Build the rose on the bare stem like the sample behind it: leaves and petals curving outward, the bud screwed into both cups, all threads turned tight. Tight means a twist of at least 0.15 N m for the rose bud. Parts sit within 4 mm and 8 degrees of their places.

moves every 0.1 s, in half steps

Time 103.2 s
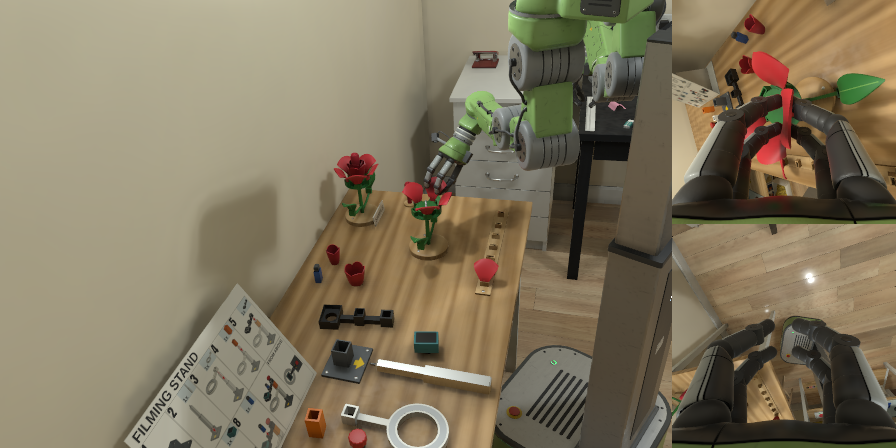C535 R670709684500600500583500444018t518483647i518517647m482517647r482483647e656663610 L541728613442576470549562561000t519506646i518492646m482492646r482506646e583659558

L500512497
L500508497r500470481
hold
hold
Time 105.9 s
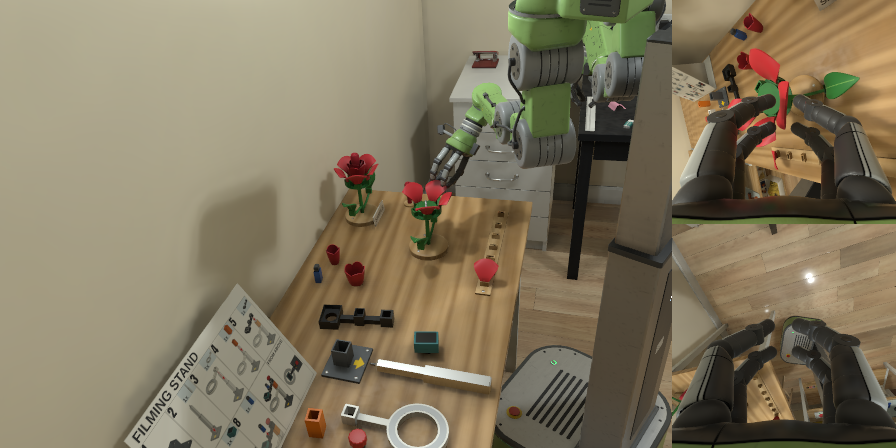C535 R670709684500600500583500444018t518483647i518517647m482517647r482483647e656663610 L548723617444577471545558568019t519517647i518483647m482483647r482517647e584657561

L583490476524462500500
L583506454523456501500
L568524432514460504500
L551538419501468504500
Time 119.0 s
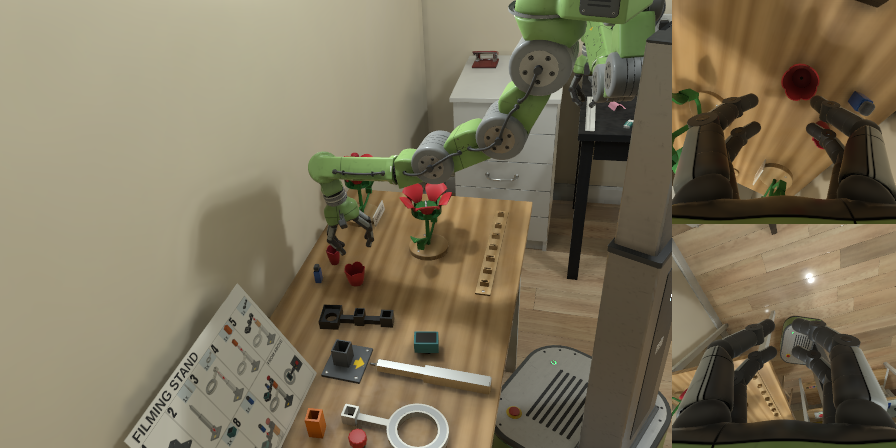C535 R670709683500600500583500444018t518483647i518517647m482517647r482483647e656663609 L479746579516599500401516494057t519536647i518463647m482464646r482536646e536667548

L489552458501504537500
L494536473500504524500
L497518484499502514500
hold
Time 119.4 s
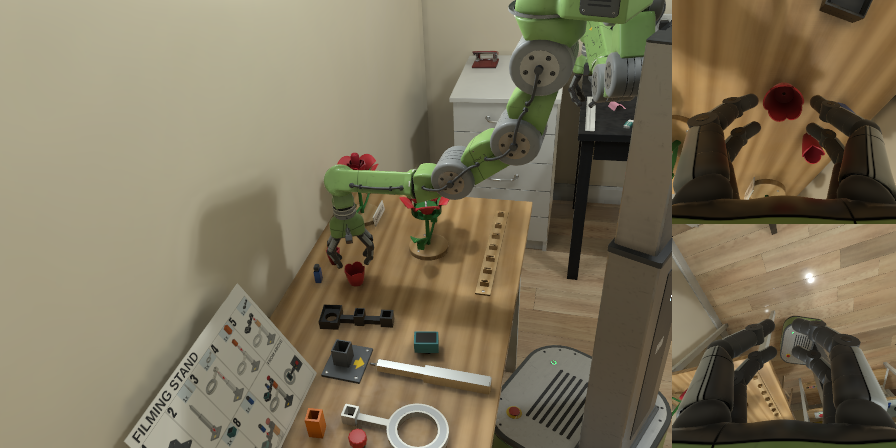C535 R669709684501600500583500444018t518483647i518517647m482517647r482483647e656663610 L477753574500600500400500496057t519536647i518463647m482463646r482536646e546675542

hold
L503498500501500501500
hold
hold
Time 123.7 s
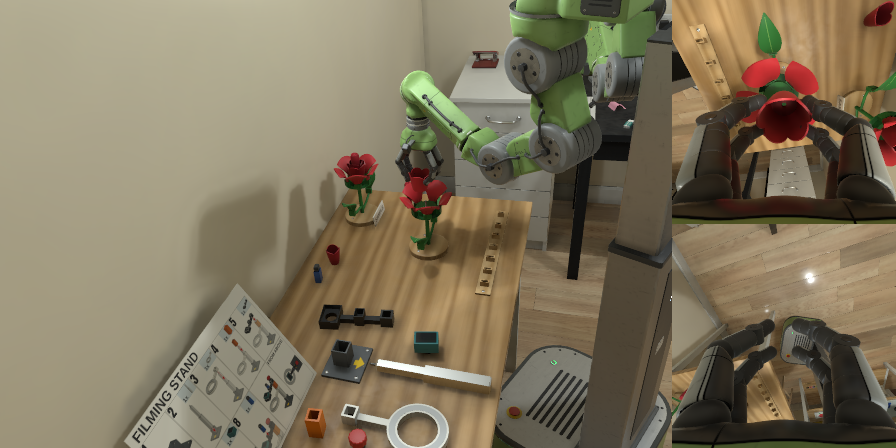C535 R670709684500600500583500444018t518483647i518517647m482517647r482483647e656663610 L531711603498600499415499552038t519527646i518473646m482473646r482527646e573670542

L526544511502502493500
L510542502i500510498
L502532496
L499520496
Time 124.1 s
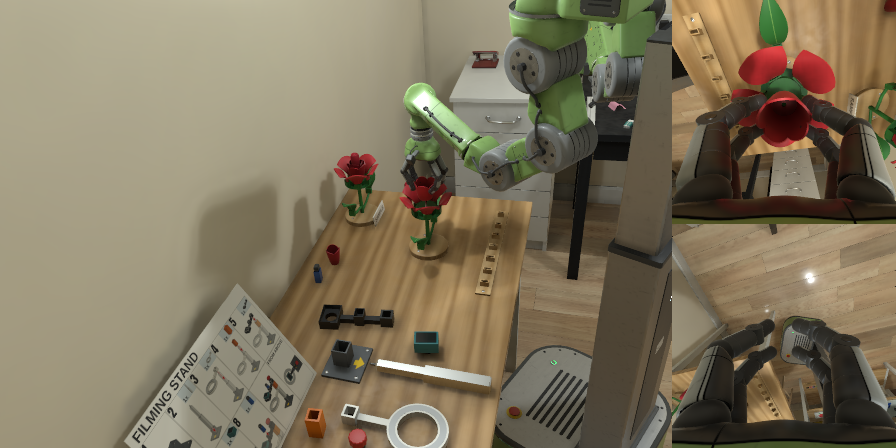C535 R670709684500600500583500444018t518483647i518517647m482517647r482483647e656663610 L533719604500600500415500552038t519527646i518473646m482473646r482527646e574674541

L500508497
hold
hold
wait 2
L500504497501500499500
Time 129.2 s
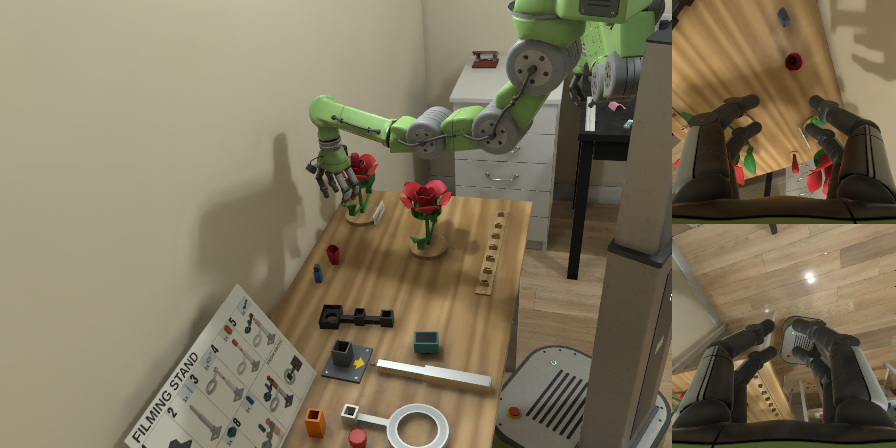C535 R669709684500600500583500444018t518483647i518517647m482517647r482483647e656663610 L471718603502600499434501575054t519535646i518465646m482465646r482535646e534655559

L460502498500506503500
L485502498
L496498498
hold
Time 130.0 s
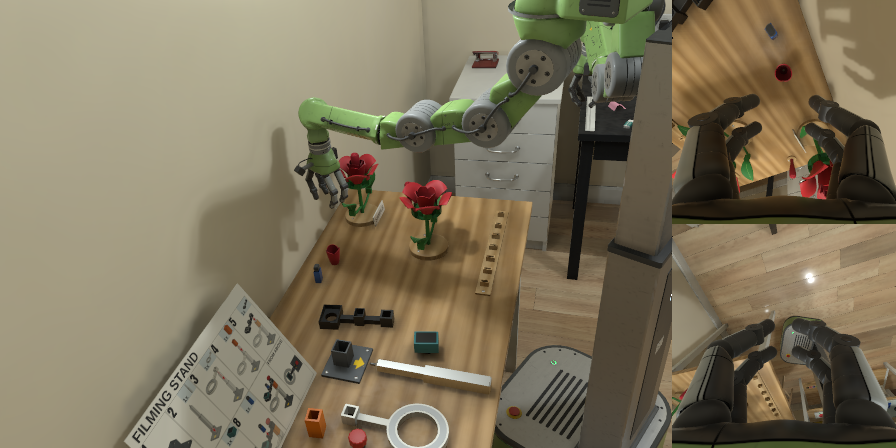C535 R670709684501600500583500444018t518483647i518517647m482517647r482483647e656663610 L466718603500600500436500577054t519535646i518465646m482465646r482535646e530652561

R501522499e500526503 L503522497e499520501
R501538499e500544503 L503538497e499538501
R500550497e500552500 L501550499e499550501
R500556497e500552500 L500556500e497548503
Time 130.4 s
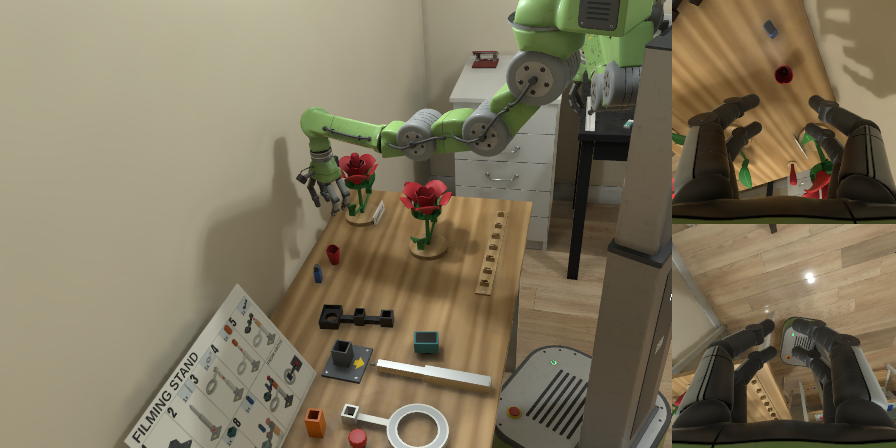C535 R670716684500600500583500444018t518483647i518517647m482517647r482483647e656671610 L466726603500600500436501577054t519535646i518465646m482465646r482535646e530659561

R500554497e500550500 L501552499e499546501
R501544499e500546503 L503544497e499544501
R501542499e500544503 L500542497e497544500
R503544497e500546503 L502544496e497544500
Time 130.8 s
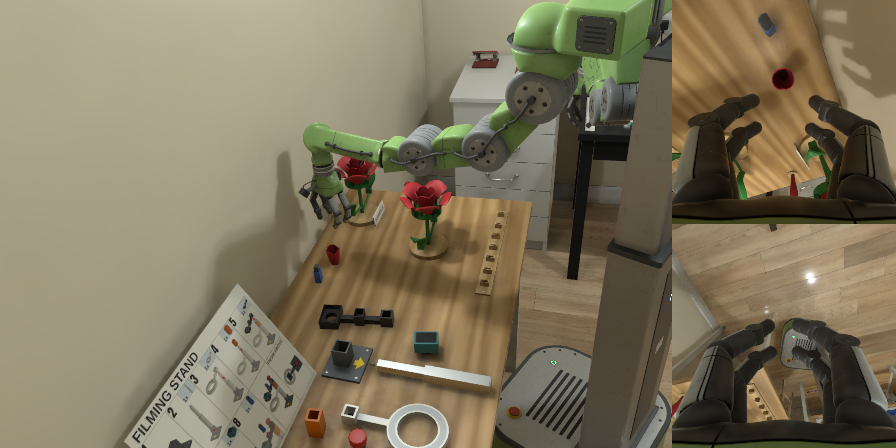C535 R669727684500600500583500444018t518483647i518517647m482517647r482483647e656681609 L466737603500600500436501577054t519535646i518465646m482465646r482535646e530669561

R501536499e500540503 L501534499e499542501
R501520499e500528503 L501518499e499530501
hold
hold
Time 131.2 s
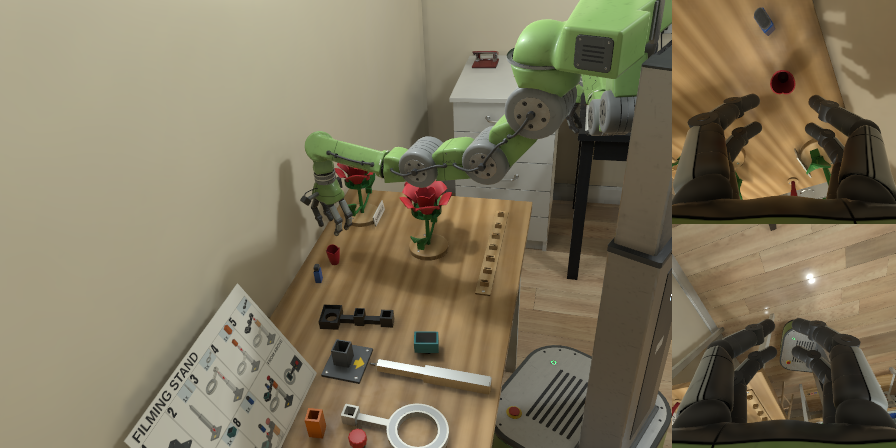C535 R670732684501600500583500444018t518483647i518517647m482517647r482483647e656687610 L466742603500600500436500577054t519535646i518465646m482465646r482535646e530676561

hold
hold
hold
L500514497
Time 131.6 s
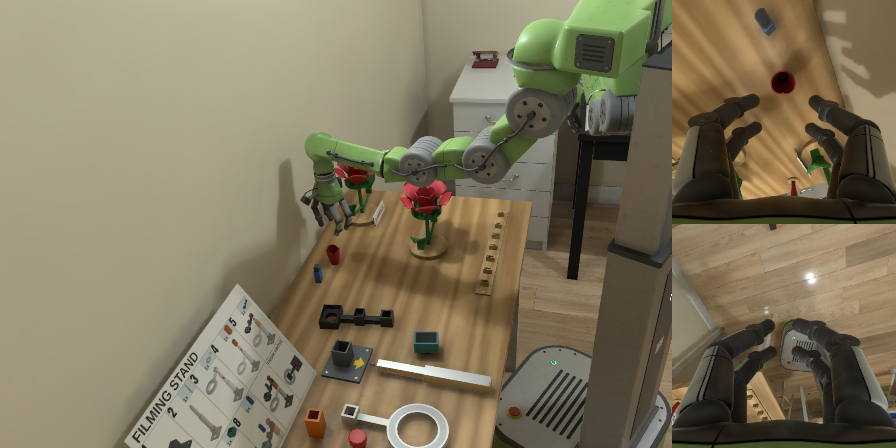C535 R670732684500600500583500444018t518483647i518517647m482517647r482483647e656687610 L466742603500600500436500577054t519535646i518465646m482465646r482535646e530676561

L502528496
L502534493
L500530494501498501500
L502520496
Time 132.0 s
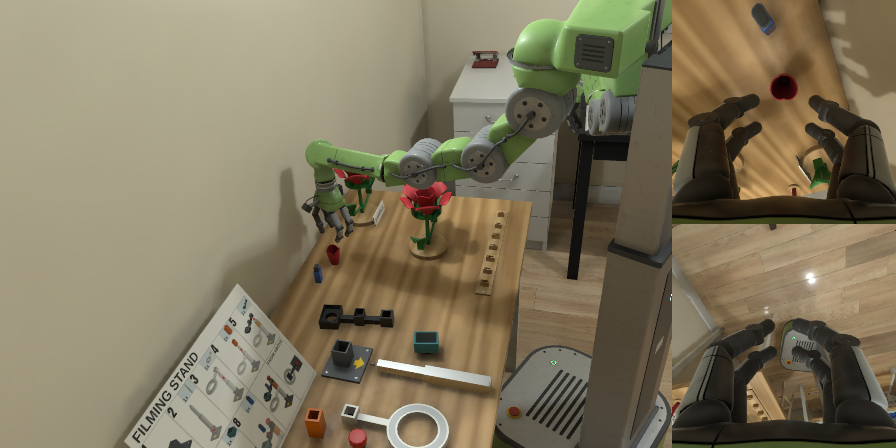C535 R670732684501600500583500444018t518483647i518517647m482517647r482483647e656687610 L465748602500600500435500576054t519535646i518465646m482465646r482535646e530677560

hold
hold
hold
hold
L500506500
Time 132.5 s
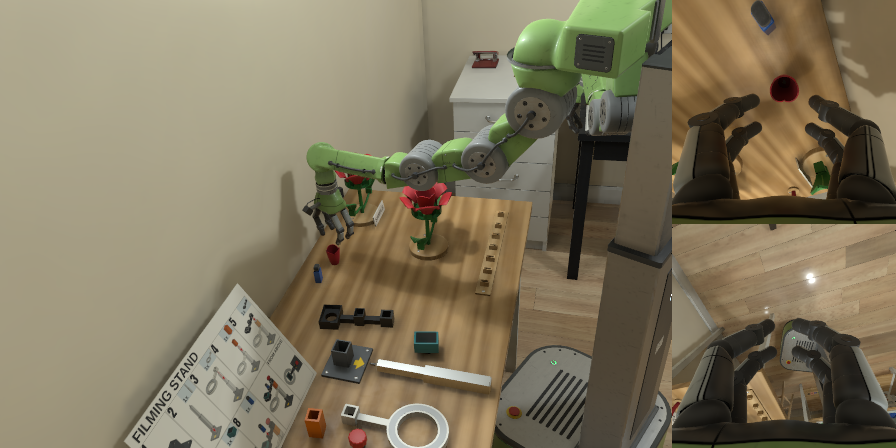C535 R670732684500600500583500444018t518483647i518517647m482517647r482483647e656687610 L466749602500600500435500576054t519535646i518465646m482465646r482535646e530678560

L501514499
L501524499501500499500
L501532499
L501534499
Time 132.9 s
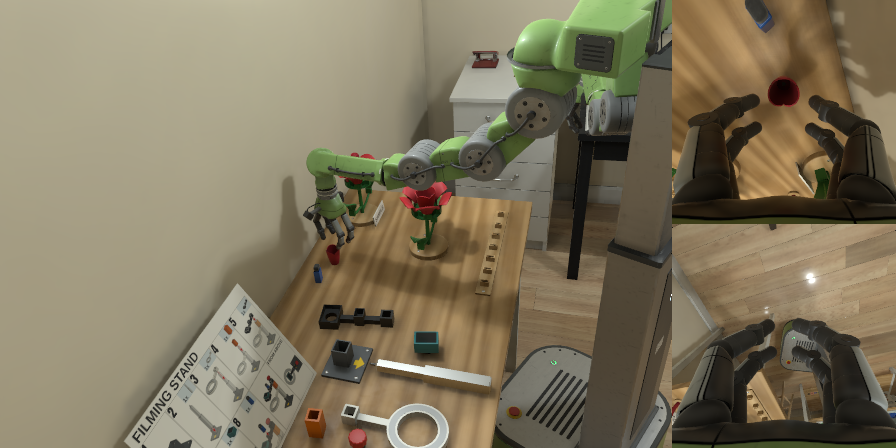C535 R670732684500600500583500444018t518483647i518517647m482517647r482483647e656687610 L465754603501600500435500576054t519535646i518465646m482465646r482535646e529678561

L503534497t500498500i500503500m500502500r500498500
L501526499t500492500i500508500m500508500r500492500
L501516499t500489500i500512500m500512500r500488500
Lt500497500i500504500m500504500r500496500
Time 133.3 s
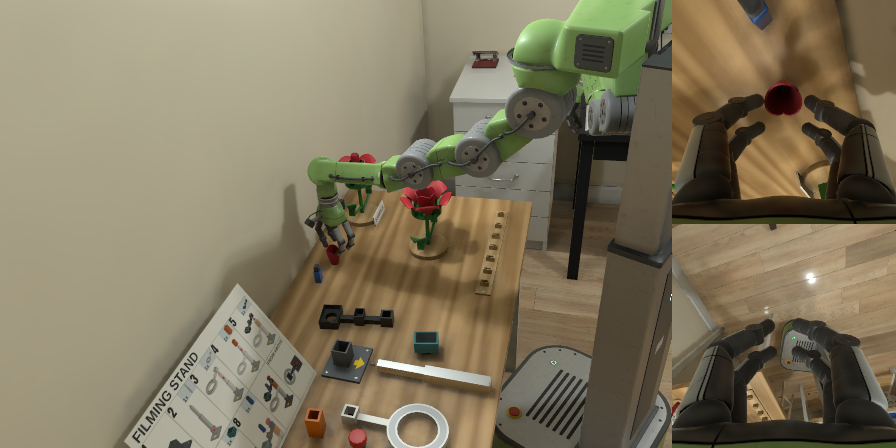C535 R670732684500600500583500444018t518483647i518517647m482517647r482483647e656687610 L466760603501600500435500576041t519528646i518471647m482471646r482529646e528678561

Lt500495499i500509498m500509498r500491498
Lt500491497i500514496m500511496r500489496
Li500513496m500511497r500489497
Lt500489497i500514496m500508498r500492498
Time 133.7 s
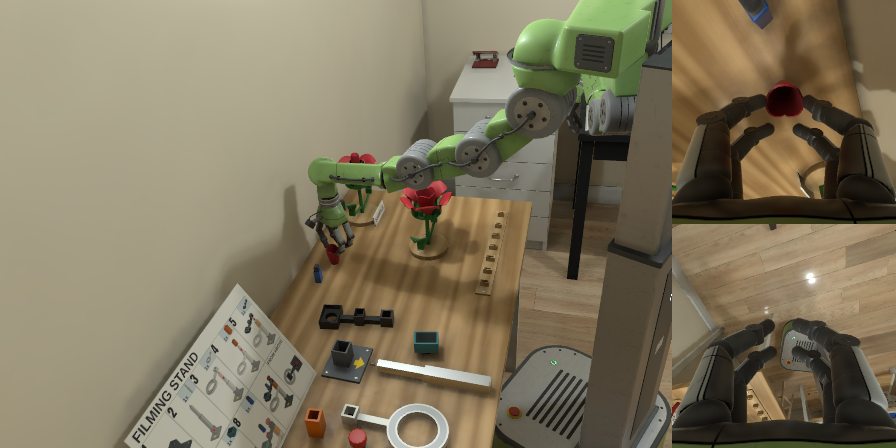C535 R670732684500600500583500444018t518483647i518517647m482517647r482483647e656687610 L466760603501600500435500576037t519527646i518474646m482483643r482517643e528678561

Li500514497
Lm500502500r500498500
hold
hold
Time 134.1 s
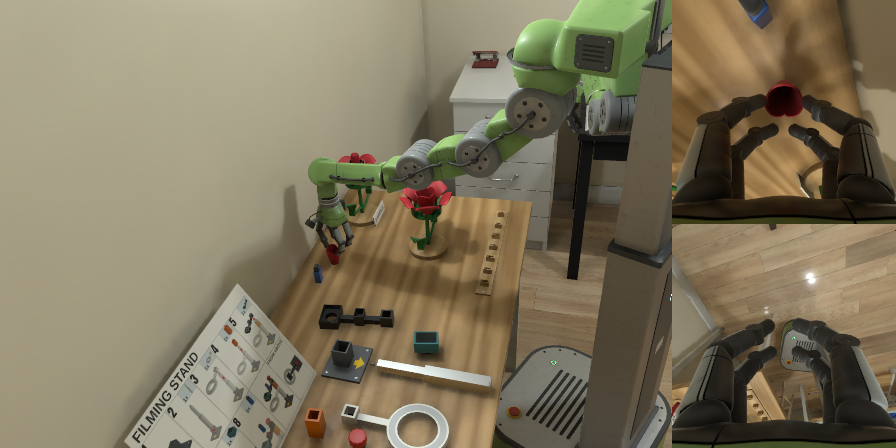C535 R670732684501600500583500444018t518483647i518517647m482517647r482483647e656687610 L466760603500600500435500576037t519526646i518473646m482486643r482514643e528678561

L501492499
L501482499
L503464497
L503450497
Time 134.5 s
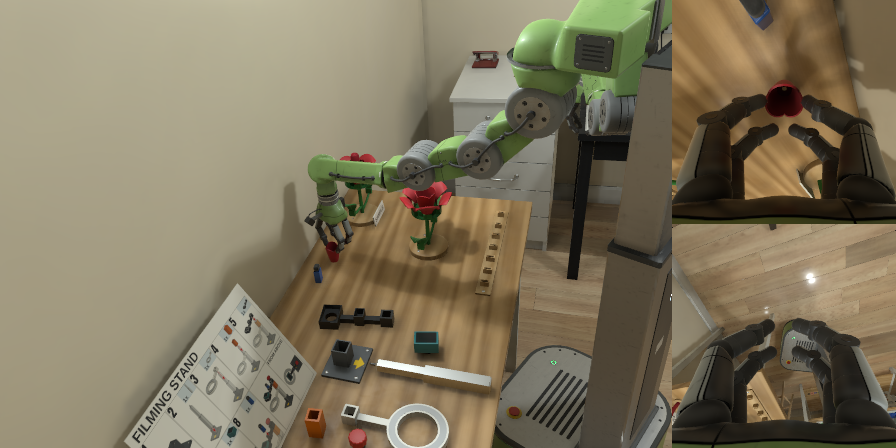C535 R670732684501600500583500444018t518483647i518517647m482517647r482483647e656687610 L466757603500600501435500576037t519526646i518473647m482486643r482513643e529678561

L506440500
L515436505500498500500
L537436517
L557438530
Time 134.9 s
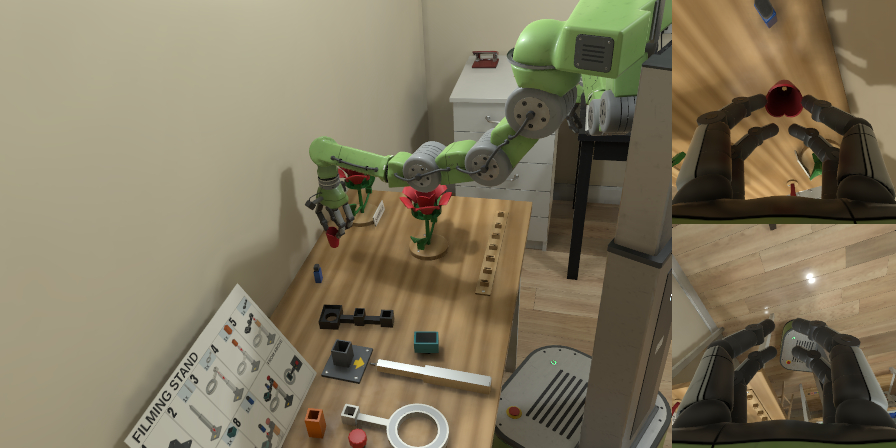C535 R670732684501600500583500444018t518483647i518517647m482517647r482483647e656687610 L469744604500600501434499575037t519526646i518473647m482486643r482513643e533679560

L572440537499498499500
L577442541
L579444542499496499500
L579444542
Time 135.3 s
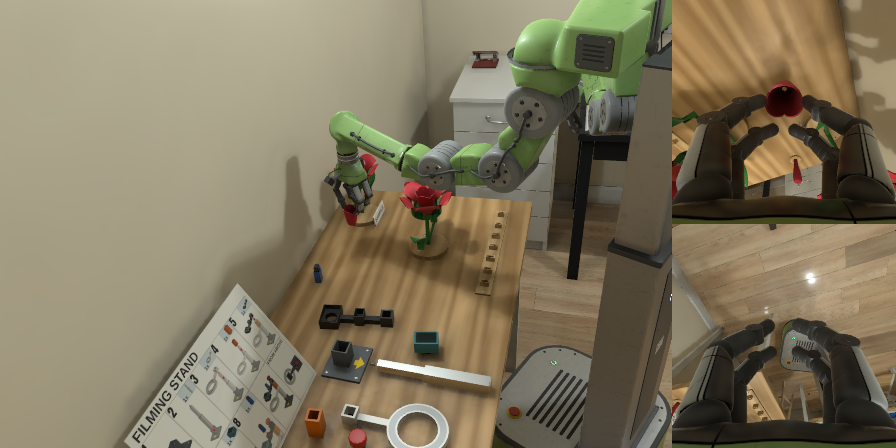C535 R670732684501600500583500444018t518483647i518517647m482517647r482483647e656687610 L484732613499600501433499574037t519526646i518473647m482486643r482513643e542680562

L579444542
L577444541499498499500
L577444541499496499500
L579444542
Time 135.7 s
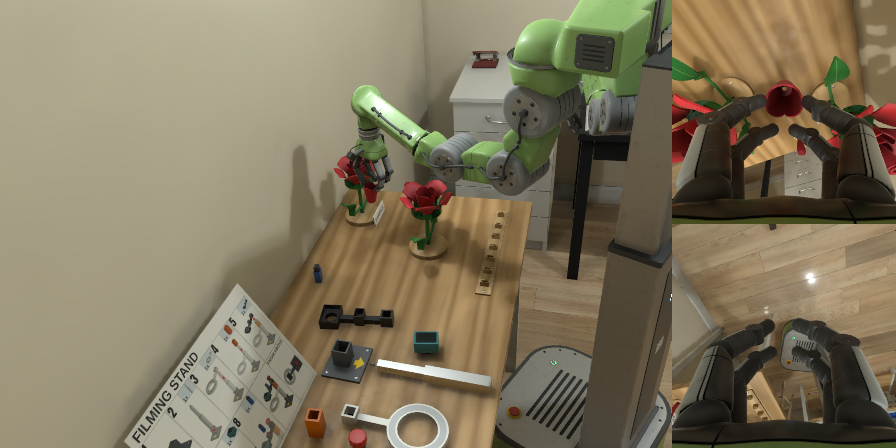C535 R670732684501600500583500444018t518483647i518517647m482517647r482483647e656687610 L501720622499600501432499573037t519526646i518473647m482486643r482513643e550677565

L580444541500498497500
L580444541500498497500
L579444542499496499500
L576444542
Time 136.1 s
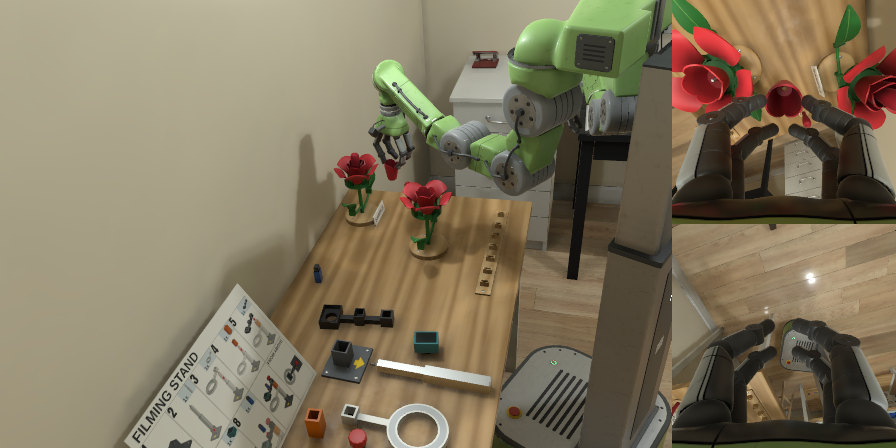C535 R670732684501600500583500444018t518483647i518517647m482517647r482483647e656687610 L517708631499600501430499571037t519526646i518473647m482486643r482513643e557671569

L570448536499498499500
L562454530
L544466522500498497500
L528480513
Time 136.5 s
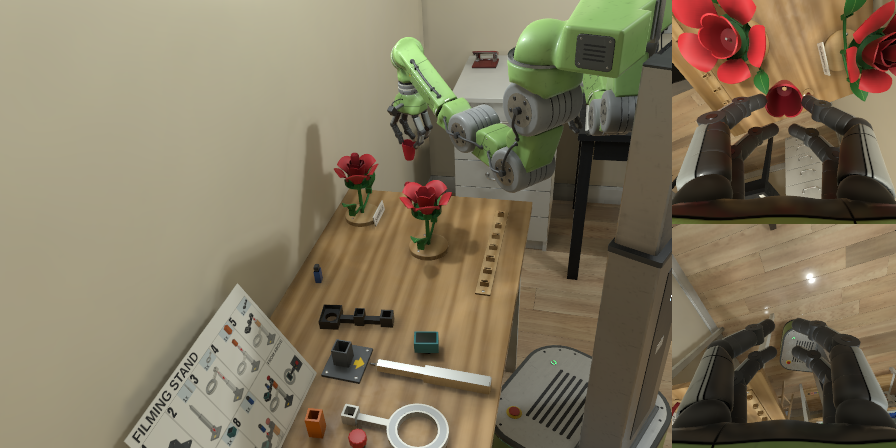C535 R670732684500600500583500444018t518483647i518517647m482517647r482483647e656687610 L530699638500600500429500570037t519526646i518473647m482486643r482513643e562664573

L513492502
L503496497
hold
hold
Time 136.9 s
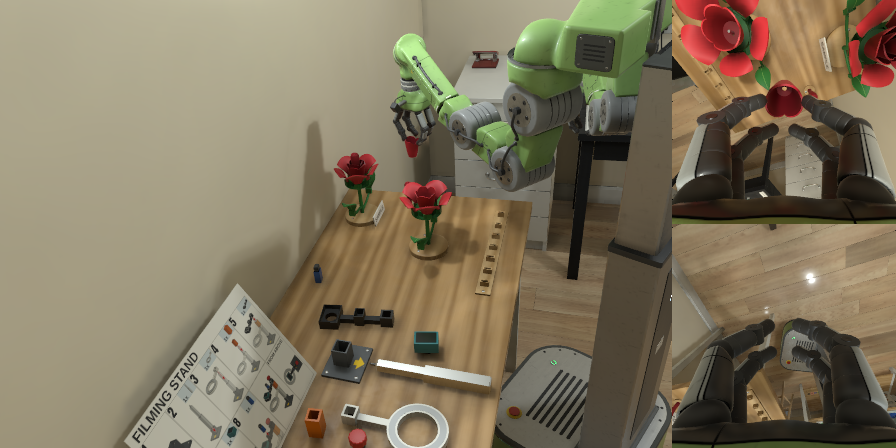C535 R670732684500600500583500444018t518483647i518517647m482517647r482483647e656687610 L532698639501600500429500570037t519526646i518473647m482486643r482513643e562663573

B500500501
B498495508
B494487523
R501498499 B490478540
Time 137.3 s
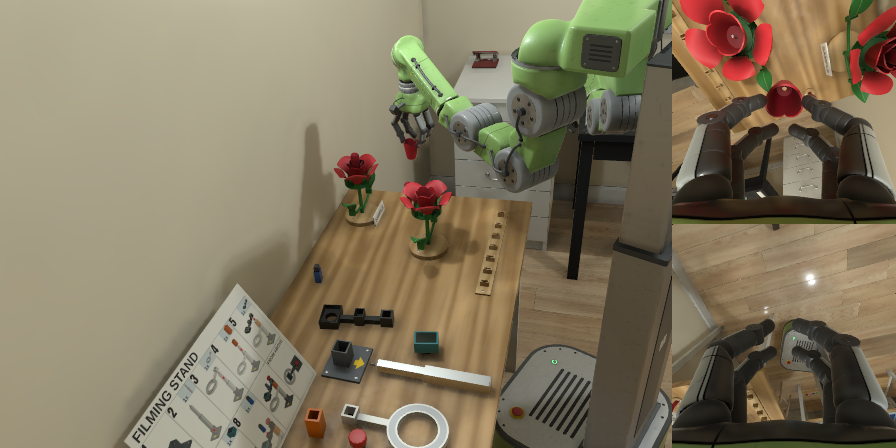C535 R666732686501600500585499448018t518483647i518517647m482517647r482483647e657687611 L530698635501600500426501567037t519526646i518473647m482486643r482513643e564663572

B486470553
B484463563
B483460569
B483459572
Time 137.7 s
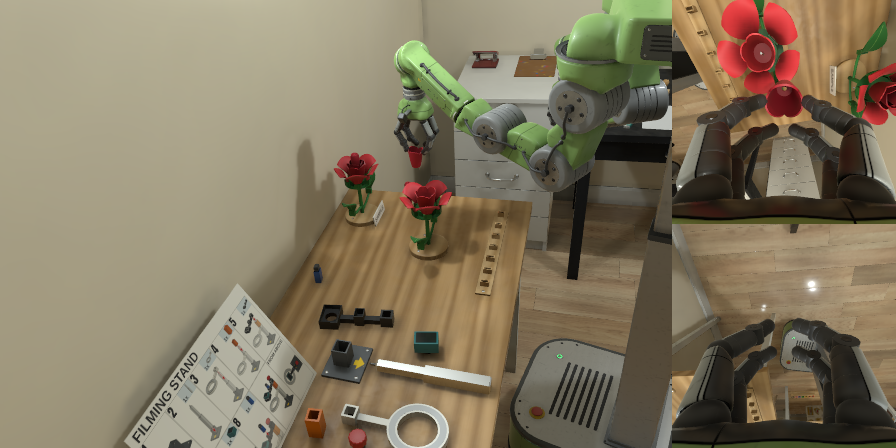C535 R656732697500600500593500464018t518483647i518517647m482517647r482483647e659687621 L532698621500600500415500552037t519526646i518473647m482486643r482513643e574663566

B483461569
B485465562
B488471551
B491479537
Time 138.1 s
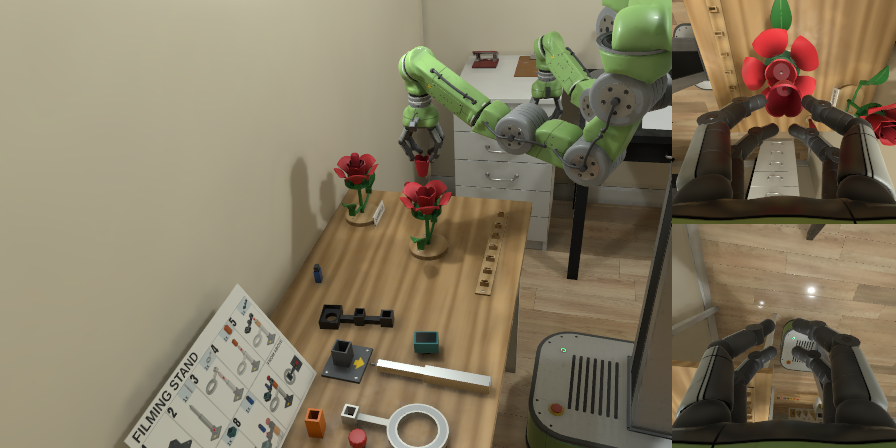C535 R643732705500600500598500481018t518483647i518517647m482517647r482483647e660687631 L534698610500600500407500537037t519526646i518473647m482486643r482513643e586663561

B495489520
hold
hold
hold
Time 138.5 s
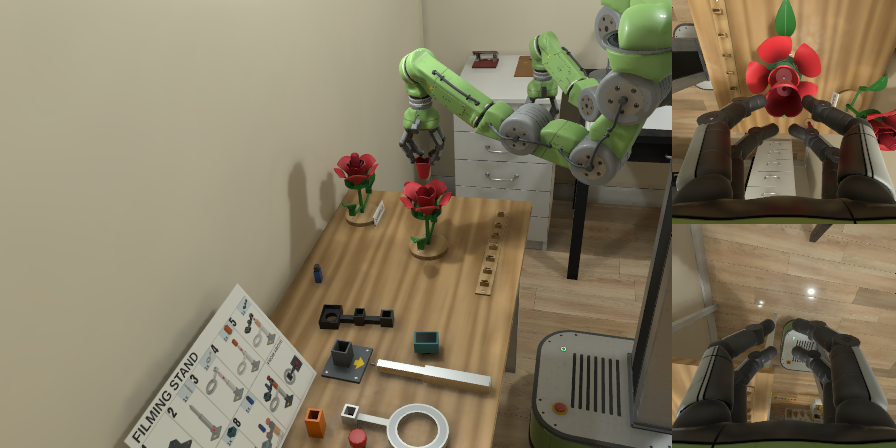C535 R641732706501600500599499483018t518483647i518517647m482517647r482483647e660687633 L534698608501600501406500535037t519526646i518473647m482486643r482513643e589663561

hold
hold
Lt500491498i500515495
hold
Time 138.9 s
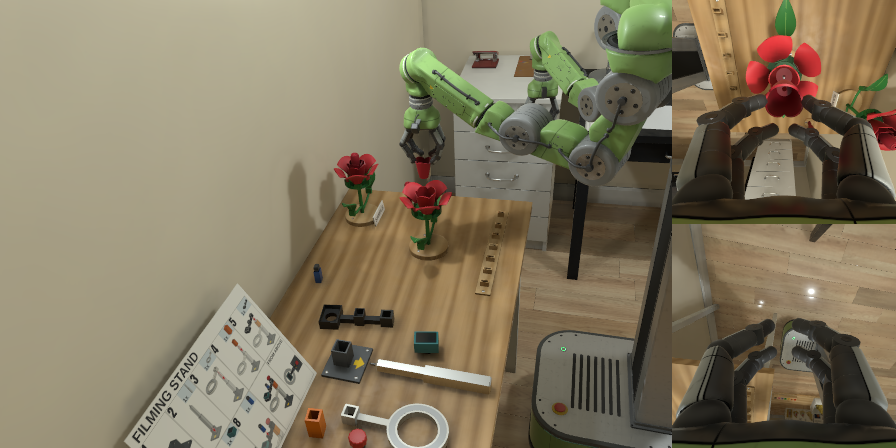C535 R642732706500600500598500483018t518483647i518517647m482517647r482483647e660687633 L534698608500600500406500535037t519526646i518474646m482486643r482513643e589663561

hold
hold
L496508499499508504500
L491516505497516509500e504512505
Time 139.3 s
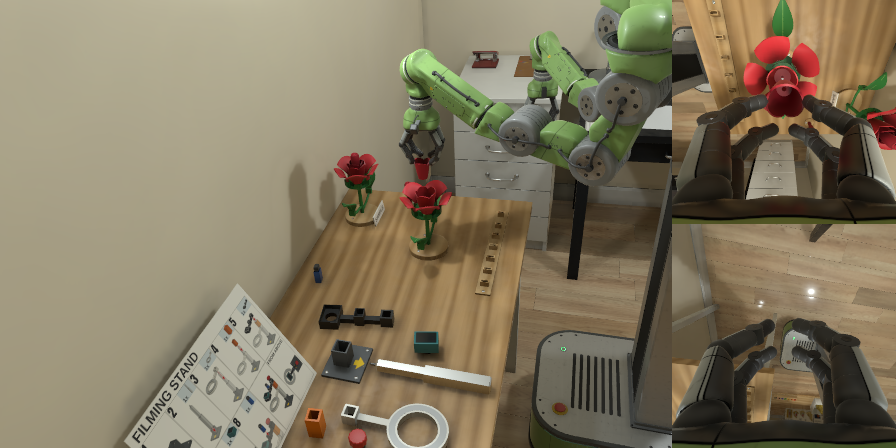C535 R641732706500600500599500483018t518483647i518517647m482517647r482483647e660687633 L533699608499600500408499539037t519527646i518474646m482486643r482513643e589664561

L496510506500522525500e530524495
L506500504505520536500
L515500495509502522500i500513496
L519510487510484497500
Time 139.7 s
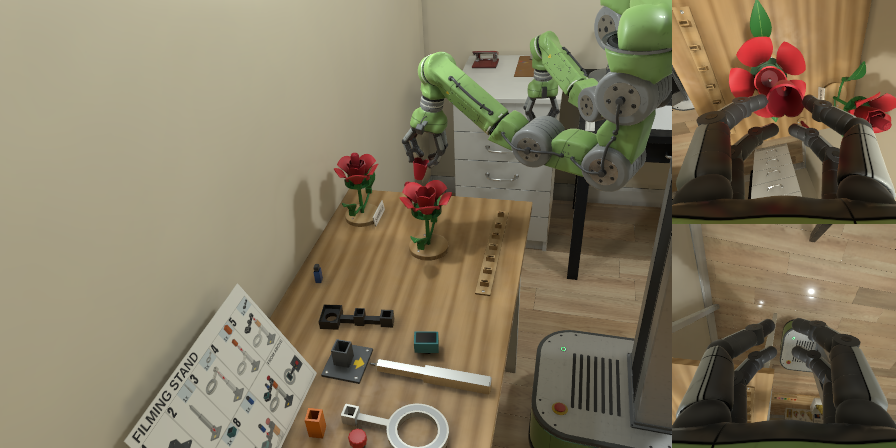C535 R642732706500600500598500483018t518483647i518517647m482517647r482483647e660687633 L534700609483598504412483544037t519527646i518474646m482486643r482513643e596671558

L506536487500478475500
L492558494493482466500e460480513
L491560499494490477500e470494512
L497552499e494514500
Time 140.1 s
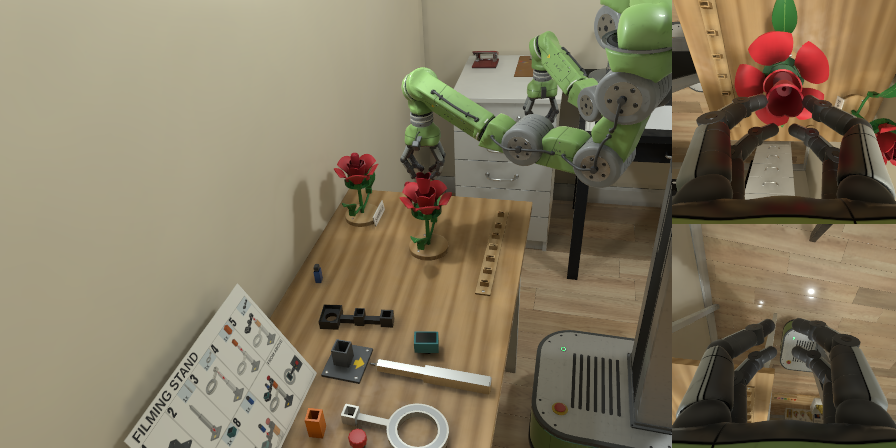C535 R641733706501600500599499483018t518483647i518517647m482517647r482483647e660687633 L534712608500600500406500535037t519527646i518474646m482486643r482513643e590669560

L505536496e505520496
L507518496e504512499
Le500506500
L501502497
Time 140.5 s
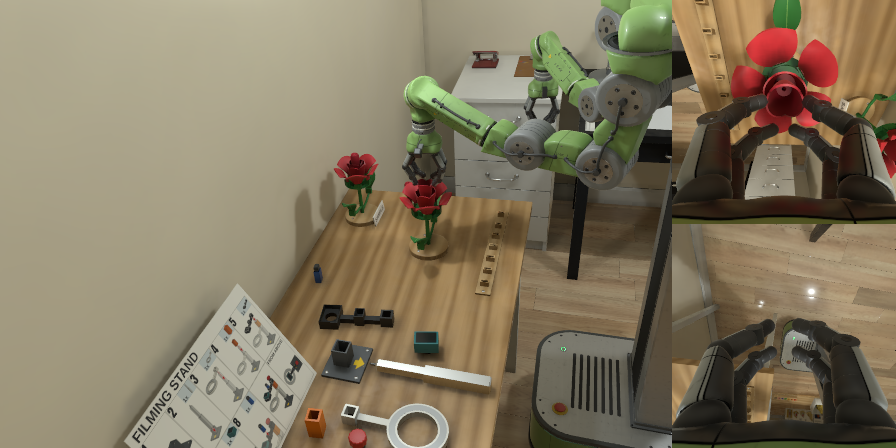C535 R642732706500600500598500483018t518483647i518517647m482517647r482483647e660687633 L535716608500600500406500535037t519527646i518474646m482486643r482513643e591672559

hold
hold
hold
hold
